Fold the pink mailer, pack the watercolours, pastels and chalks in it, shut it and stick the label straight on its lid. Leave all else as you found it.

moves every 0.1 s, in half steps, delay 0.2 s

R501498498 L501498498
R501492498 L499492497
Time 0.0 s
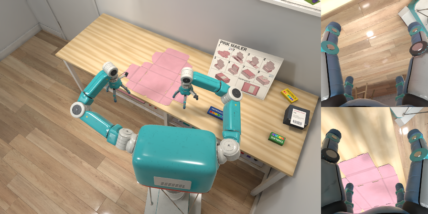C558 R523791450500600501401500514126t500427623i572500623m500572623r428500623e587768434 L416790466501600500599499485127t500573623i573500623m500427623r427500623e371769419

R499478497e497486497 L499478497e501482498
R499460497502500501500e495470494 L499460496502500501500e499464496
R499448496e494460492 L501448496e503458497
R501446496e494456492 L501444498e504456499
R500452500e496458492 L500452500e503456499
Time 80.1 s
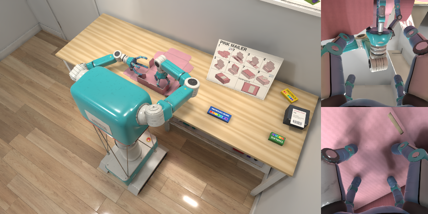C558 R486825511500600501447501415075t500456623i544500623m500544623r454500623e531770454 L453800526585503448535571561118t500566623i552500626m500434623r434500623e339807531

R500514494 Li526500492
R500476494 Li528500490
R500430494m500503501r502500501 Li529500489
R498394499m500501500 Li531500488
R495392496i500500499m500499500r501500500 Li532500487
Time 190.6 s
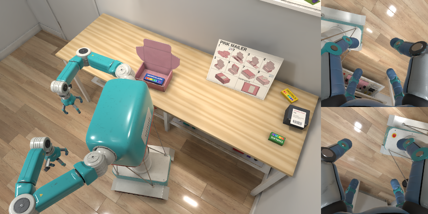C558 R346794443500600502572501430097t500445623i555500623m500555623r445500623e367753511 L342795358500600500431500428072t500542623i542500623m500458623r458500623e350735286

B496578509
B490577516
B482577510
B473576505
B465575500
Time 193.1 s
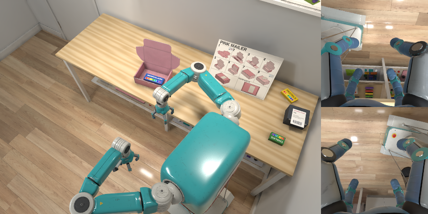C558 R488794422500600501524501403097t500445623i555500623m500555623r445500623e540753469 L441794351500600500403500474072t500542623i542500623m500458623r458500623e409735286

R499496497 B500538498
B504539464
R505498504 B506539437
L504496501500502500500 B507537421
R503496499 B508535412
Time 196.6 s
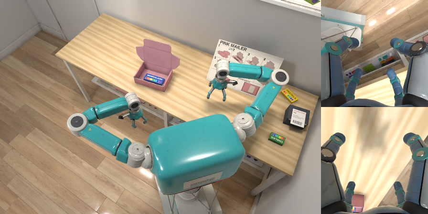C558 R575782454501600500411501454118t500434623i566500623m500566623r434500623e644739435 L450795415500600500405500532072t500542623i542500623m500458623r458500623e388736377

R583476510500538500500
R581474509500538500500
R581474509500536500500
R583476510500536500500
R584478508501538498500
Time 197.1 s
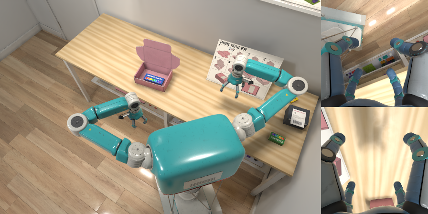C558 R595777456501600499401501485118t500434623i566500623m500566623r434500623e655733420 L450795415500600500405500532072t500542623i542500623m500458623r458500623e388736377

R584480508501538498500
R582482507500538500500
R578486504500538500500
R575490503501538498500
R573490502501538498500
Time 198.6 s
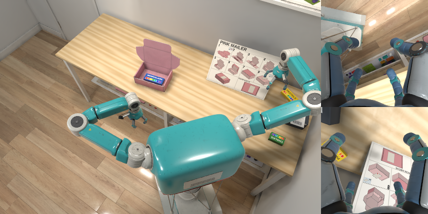C558 R659771460500600499442501581118t500434623i566500623m500566623r434500623e661720388 L450795415500600500405500532072t500542623i542500623m500458623r458500623e388736377

R567514507501538498500
R564520510501536498500
R563526512501536498500
R563534514501538498500
R560540515503538499500
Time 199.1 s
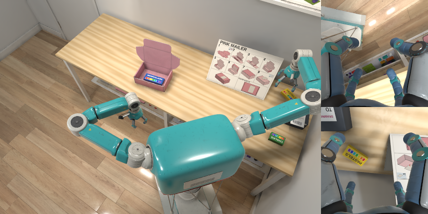C558 R677777463500600498473501596118t500434623i566500623m500566623r434500623e662723393 L450795415500600500405500532072t500542623i542500623m500458623r458500623e388736377

R560542517503538499500
R557544518501538498500
R557546520501538498500
R557548518501538498500
R557546518501536498500
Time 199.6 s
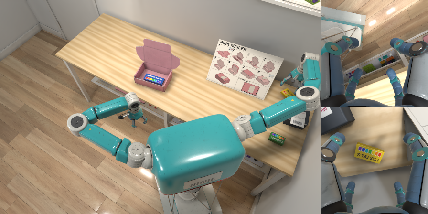C558 R693789468500600499509501600118t500434623i566500623m500566623r434500623e662731403 L450795415500600500405500532072t500542623i542500623m500458623r458500623e388736377

R553542517503534499500
R532526510502522501500
R512506502500508500500
hold
hold
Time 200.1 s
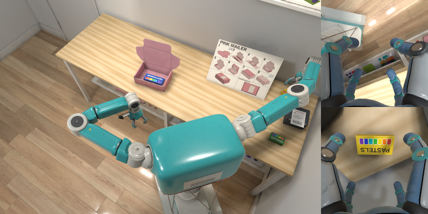C558 R703799472499600500533501595118t500434623i566500623m500566623r434500623e661741413 L450795415500600500405500532072t500542623i542500623m500458623r458500623e388736377

R502534501
R501570503
R501580503
R502570501e494526511
R501556498
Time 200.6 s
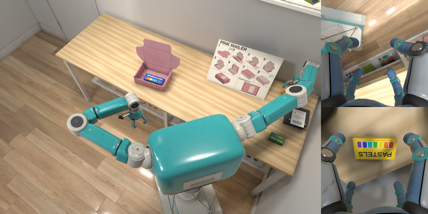C558 R703809472500600499533501595118t500434623i566500623m500566623r434500623e660744414 L450795415500600500405500532072t500542623i542500623m500458623r458500623e388736377

R500544500
R500542500
R503538499
R501522498
hold
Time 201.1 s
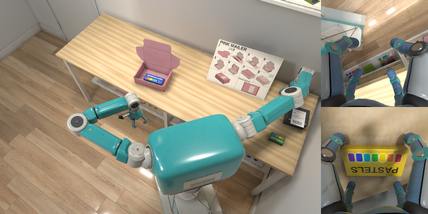C558 R703824472500600500533501595118t500434623i566500623m500566623r434500623e660751417 L450795415500600500405500532072t500542623i542500623m500458623r458500623e388736377

hold
Rt500505500i497500500m500496500r504500500
R500498500t500513500i489500500m500488500r512500500
Ri489500500m500488500
Rt500508500i489500500m500489500r511500500
Rt500504500i489500500m500488500r511500500
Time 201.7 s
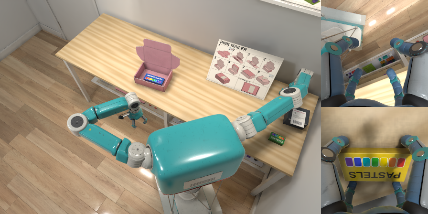C558 R704826472500600500533500595102t500443623i559500624m500558623r442500623e659753418 L450795415500600500405500532072t500542623i542500623m500458623r458500623e388736377

Rt500503500i489500500m500488500r512500500
Rt500505500i489500500m500488500r511500500
Rt500507500i501500500m500501500r512500500
Rt500498500i499500500m500498500r501500500
Rt500503500i488500499m500488499r509500499
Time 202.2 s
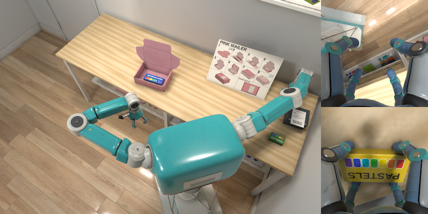C558 R704826472500600500533500595083t500450623i549500624m500547623r457500624e659754418 L450795415500600500405500532072t500542623i542500623m500458623r458500623e388736377

Rt500511499i477500496m500477496r519500496
Rt500516498i473500494m500474494r525500494
R501494498r523500494
R501480498i474500495
R500464500i475500495m501476494
R500442500m501476494
R501428498m501476494
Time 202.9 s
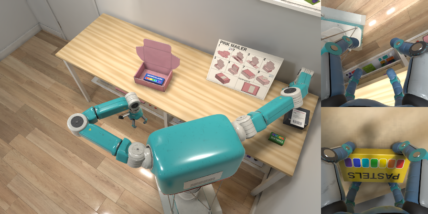C558 R704824472500600500533501595079t500451623i546500623m500544623r459500623e659753418 L450795415500600500405500532072t500542623i542500623m500458623r458500623e388736377

R499448497
hold
R500496500
Rm501476495
R499488497m501476495
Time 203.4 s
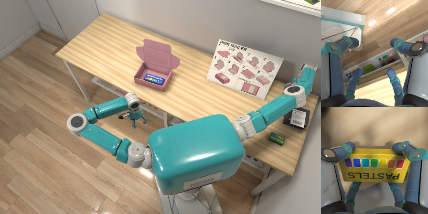C558 R703813472500600500533500595079t500451623i546500623m500543623r459500623e660747415 L450795415500600500405500532072t500542623i542500623m500458623r458500623e388736377

R494450494500490500500m502476494
R485410489500480500500m502476494
R469394484500474500500m502476494
R454404479500470500500m502476494
R440418477500466500500m502476495
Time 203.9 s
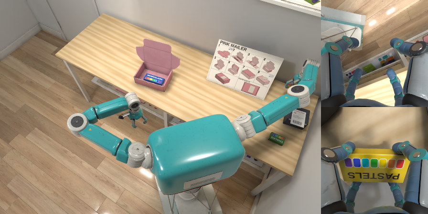C558 R701801471500600500523500597079t500451623i546500623m500543623r459500623e661741412 L450795415500600500405500532072t500542623i542500623m500458623r458500623e388736377

R429426473500462500500m502476495
R421432471499460502500m502476494
R419438472499462502500m502476494
R415446477499462502500m502476494
R410456480499462502500m503476495
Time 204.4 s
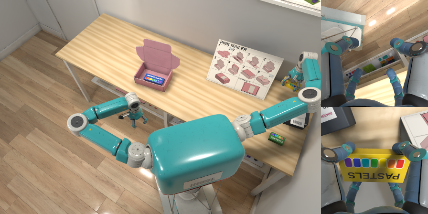C558 R683781464501600500489500599079t500451623i546500623m500543623r459500623e662725396 L450795415500600500405500532072t500542623i542500623m500458623r458500623e388736378

R400466485499462502500m503476495
R394476489499464502500m503476494e501496484
R391486493499464502500m503476494e503504497
R389494494499464502500m503476494e503506509
R388498496499466502500m503476494e502510520
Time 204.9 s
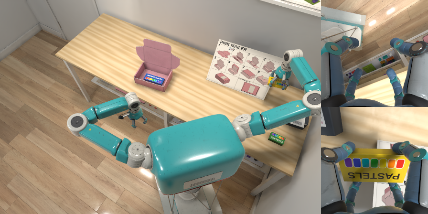C558 R654772459501600500453500588079t500451623i546500623m500543623r459500623e661720387 L450795415500600500405500532072t500542623i542500623m500458623r458500623e388735377

R388498496500466500500m503476494
R388500496500466500500m503476494
R389500494499466502500m504476494
R389504492499464502500m504476494
R390508490499464502500m504476494
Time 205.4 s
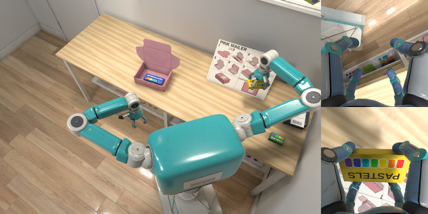C558 R626772458501600500429501571079t500451623i546500623m500543623r459500623e661723394 L450795415500600500405500532072t500542623i542500623m500458623r458500623e388736377

R390510488499464502500m504476494
R390512488499464502500m504476494
R391514486500464500500m504476495e462534593
R392516484500464500500m504476494
R392516484499464502500m504476494
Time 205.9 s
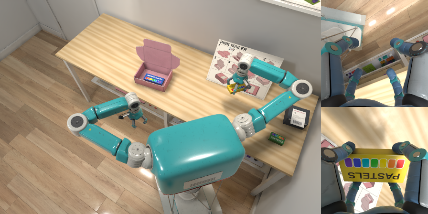C558 R596776456500600500410500543079t500451623i546500623m500543623r459500623e658732414 L450795415500600500405500532072t500542623i542500623m500458623r458500623e388736377

R392518484499464502500i475499495m504476494r522499495
R392518484499464502500i475499495m504476494r522499495
R390516484500464500500i475499495m504476494r522499495
R390516484502464501500i475499495m505476494
R392516484501464503500i475499495m505476494r521499495
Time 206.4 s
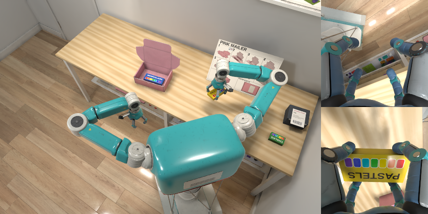C558 R564782451501600500400501507079t500451623i546500623m500543623r459500623e634743444 L450795415500600500405500532072t500542623i542500623m500458623r458500623e388735377

R392516484499464502500i475499495m505476494r521499495
R392516484500464500500i475499495m505476494r521499495
R392516484500462500500i475499495m505476494r521499495
R392516484501462503500i475499495m505476494r521499495e389510519
R392516484501464503500i475499495m505476494r521499495e394504510
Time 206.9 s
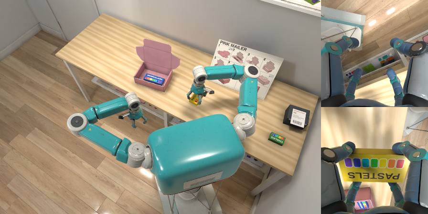C558 R534787447501600500404501473079t500451623i546500623m500543623r459500623e604749457 L450795415500600500405500532072t500542623i542500623m500458623r458500623e388735377

R392516484499464502500i475499495m505476494r521499495
R392514484500464500500i475499495m505476494r521499495
R400514485502466501500i475499495m505476494r521499495
R438508489501480503500i475499495m505476494r521499495
R481500494i475499495m505476494r521499495
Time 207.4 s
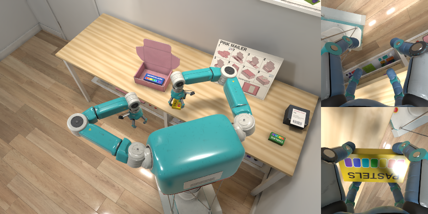C558 R508792444501600500417501445079t500451623i546500623m500543623r459500623e580750457 L450795415500600500405500532072t500542623i542500623m500458623r458500623e388736377

R501496498i475499495m505476494r521499495
Ri475499495m505476494r520499495
R501496498500500500500i475499495m505476494r520499495
Ri475499495m505476494r520499495 B501500504
Ri475499495m505476494r520499495 B502500510
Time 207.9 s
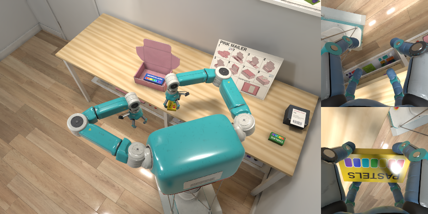C558 R502793443500600500420500440079t500451623i546500623m500543623r459500623e573751456 L450795415500600500405500532072t500542623i542500623m500458623r458500623e388736377

Ri475499495m506476494r520499495 B504500519
Ri475499495m506476494r520499495 B505501528
R499496497i475499495m506476494r520499495 B507502535
Ri475499495m506476494r520499495 B509503540
Ri475499495m506477494r520499495 L498498499 B510505544
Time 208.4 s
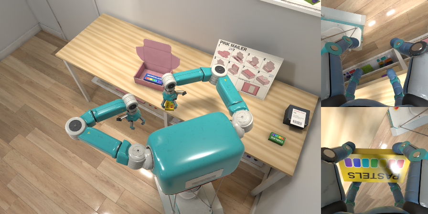C558 R497793443500600500424500435079t500451623i546500623m500543623r459500623e568751460 L446795411500600500404500526072t500542623i542500623m500458623r458500623e387735372

Ri475499496m506477495r520499496 B511506548
Rt501515499i475499496m506477495r520499496 B512508551
R498496499t501515499i475499495m506477495r520499496 B513510551
Ri475499495m506477495r520499496 B514512553
Ri475499495m506477495r519499496 B515515553
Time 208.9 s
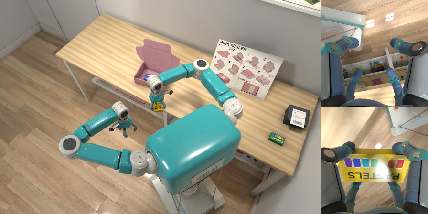C558 R477793441500600500440500420079t500451623i546500623m500543623r459500623e544751472 L434795399500600500400500505072t500542623i542500623m500458623r458500623e385735349

Ri475499495m506477494r519499495 B515517555
Ri475499495m506477494r519499495 B515520557
Ri475499495m506477495r519499496 L501496498 B515522559
Rt501515499i475499495m506477495r519499496 B515525560
Rt501515499i475499495m506477495r519499496 L501498498 B515528561
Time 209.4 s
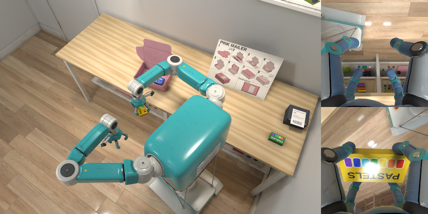C558 R451793433500600500465500406079t500451623i546500623m500543623r459500623e507751482 L422795381500600500403500476072t500542623i542500623m500458623r458500623e389735320

Rt501515499i475499495m506477495r519499496 B515531561
Rt501515499i475499495m506477495r519499496 B515533561
R499496497t501515499i475499495m507477495r519499496 B515536559
Ri475499495m507477495r519499496 B515539556
Rt501515498i475499495m507477495r519499496 B516542553
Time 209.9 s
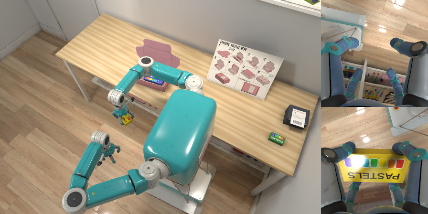C558 R426793418500600500495500400079t500451623i546500623m500543623r459500623e465751481 L415795359500600500415500448072t500542623i542500623m500458623r458500623e402735290

Rt501515498i475499495m507477495r519499496 L501496498 B516545549
Rt501515498i475499495m507477494r518499496 B517547545
Rt501514498i475499495m507477494r518499496 B518549540
Rt501514499i475499495m507477495r518499496 B519551536
Rt501514499i475499495m507477495r518499496 B518552532
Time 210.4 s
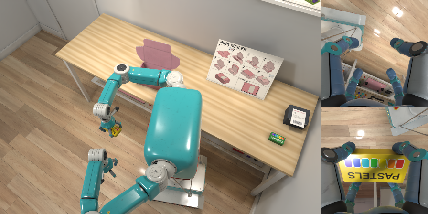C558 R411793398500600500521500402078t500451623i546500623m500543623r459500623e430750470 L415795339500600500431500427072t500542623i542500623m500458623r458500623e421735269

Rt501515499i475499495m507477495r518499496 B516554525
R502496501t501515499i475499495m507477495r518499496 B514555516
Rt501515498i475499495m507477495r518499496 B512557509
Rt501515498i475499495m507477495r518499496 B510558503
R504496501t501515498i475499495m507477495r518499496 L502496501 B508559496
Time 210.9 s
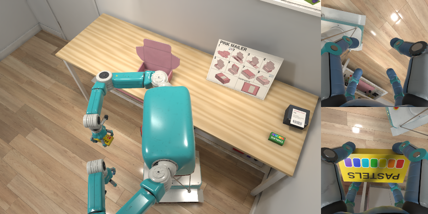C558 R401793384500600500538500407079t500451623i546500623m500543623r459500623e407750457 L415795326500600500445500416072t500542623i542500623m500458623r458500623e435735258

Rt501514499i475499495m507477495r518499497 B505560488
Rt501514499i475499495m507477495r518499497 B504560480
Rt501514499i475499495m507477495r518499497 B503560486
Rt501515498i475499495m507477495r518499496 B503559489
Rt501515498i475499495m507477495r518499496 B505559480
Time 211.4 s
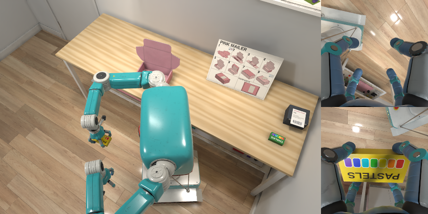C558 R399793385500600500538500408079t500451623i546500623m500543623r458500623e403750456 L413794327500600500445500416072t500542623i542500623m500458623r458500623e434735257

Rt501515498i475499495m508477495r518499496 B507558469
R502496501t501514499i475499495m508477495r518499497 L501498503 B509558454
Rt501514499i475499495m508477495r518499497 B510557438
R501498504t501514499i475499495m508477495r518499497 B511556429
Rt501515498i475499495m508477495r518499496 B512554423
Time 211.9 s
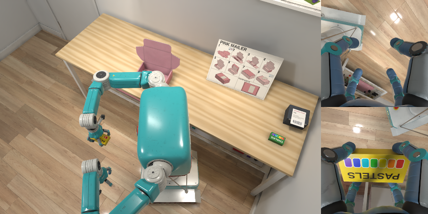C558 R396793387500600500535500406078t500451623i546500623m500543623r458500623e403750458 L408795329500600500442500418072t500542623i542500623m500458623r458500623e429735258

Rt501515498i475499495m508477495r517499496 B513552417
Rt501515499i475499495m508477495r517499497 L499496502 B514550411
Rt501514499i475499495m508477495r517499497 B515548408
Rt501514499i475499495m508477495r517499497 B516545404
R501496503t501515499i475499495m508477495r517499497 B517542400
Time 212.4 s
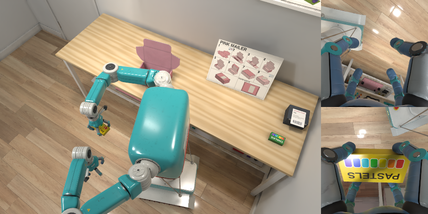C558 R394793405500600500515500401078t500451623i546500623m500543623r458500623e414751472 L394795346500600500427500431072t500542623i542500623m500458623r458500623e401736271

Rt501515499i475499495m508477495r517499497 B519539396
Rt501515499i475499495m508477495r517499497 L502498501 B520536393
Rt501514498i475499495m508477495r517499496 L499498502500502500500 B520533390
Rt501514498i475499495m508477495r517499497 B521530389
Rt501515498i475499495m508477495r517499497 L502496501 B522527389
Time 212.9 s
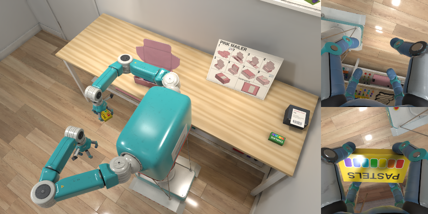C558 R397793430500600500488500401078t500452623i546500623m500543623r458500623e434751489 L381795373500600500411500454072t500542623i542500623m500458623r458500623e368736298

Rt501514499i475499495m508477495r517499497 B523524387
Rt501514499i475499495m508477495r517499497 B523521386
Rt501514499i475499495m508477495r517499497 B522518387
Rt501515499i475499495m508477495r517499497 B521514389
Rt501515499i475499495m508477495r517499497 B519511391
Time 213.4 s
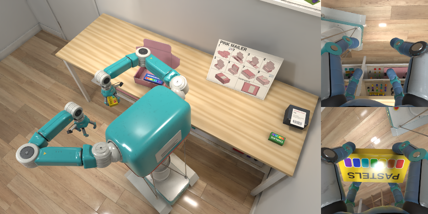C558 R408793459500600500455500411078t500451623i546500623m500543623r458500623e465751503 L374795411500600500401500487072t500542623i542500623m500458623r458500623e335736350

R502496501t501514499i475499495m508477495r517499497 B518508394
Rt501514498i475499495m508477495r517499497 B517504402
Rt501514498i475499495m508477495r517499497 B517501410
Rt501514498i475499495m508477495r517499497 B516497419
Rt501514499i475499495m508477495r517499497 B516495427
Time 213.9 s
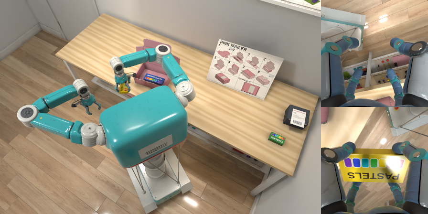C558 R427793482500600500429500430078t500452623i546500623m500543623r458500623e495751505 L379795447500600500402500520072t500542623i542500623m500458623r458500623e322736402

Rt501514499i475499495m508477495r517499497 B515492437
Rt501514499i475499495m508477495r517499497 B514489449
Rt501514499i475499495m508477495r517499497 L501498498500498500500 B513487458
Rt501514499i475499495m508477495r517499497 B512485469
R498496499t501514499i475499495m508477495r517499497 B511483478
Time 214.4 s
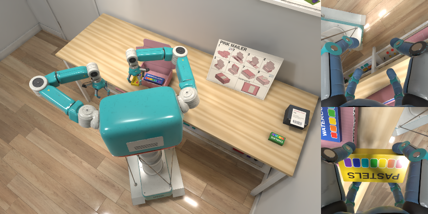C558 R446793494500600500414500449078t500452623i546500623m500543623r458500623e515751501 L390795473500600500410500543072t500542623i542500623m500458623r458500623e324736439

Rt501515499i475499495m508477495r517499497 L499496497 B509481486
Rt501514498i475499495m508477495r517499496 B506480492
Rt501514498i475499495m508477495r517499496 B504479494
Rt501514498i475499495m508477495r517499496 B503479494
Rt501514499i475499495m508477495r517499497 B502478497
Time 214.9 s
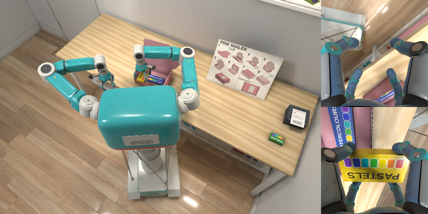C558 R455793501500600500409500460078t500452623i546500623m500543623r458500623e526751498 L397795485500600499415500553072t500542623i542500623m500458623r458500623e328736462

Rt501514499i475499495m508477495r517499497
Rt501514499i475499495m508477495r517499497
Rt501514499i475499495m508477495r517499497
Rt501514499i475499495m508477495r517499497
Rt501514499i475499495m508477495r517499497
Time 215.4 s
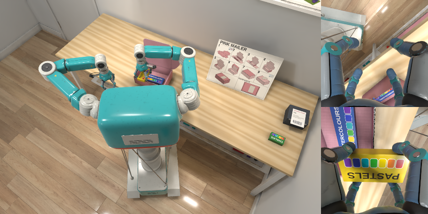C558 R455793502500600500408500460078t500452623i546500623m500543623r458500623e527750498 L398795487500600500415500553072t500542623i542500623m500458623r458500623e329736465

Rt501514499i475499495m508477495r517499497
Rt501514499i475499495m508477495r517499497
Rt501514499i475499495m508477495r517499497
Rt501514499i475499495m508477495r517499497
Rt501514499i475499495m508477495r517499497
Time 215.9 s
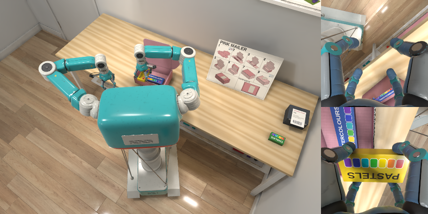C558 R455793502500600500408500460078t500452623i546500623m500543623r458500623e527750499 L398795487500600500415500553072t500542623i542500623m500458623r458500623e329736465

R505502516t501514498i475499495m508477495r517499497 B500500500
R516514555500504500500t501514498i475499495m508477495r517499497
R523530585500506500500t501514499i475499495m508477495r517499497 L500498500
R523542585500506500500t501514499i475499495m508477495r517499497
R519558567500506500500t501514499i475499495m508477495r517499497 L501498498
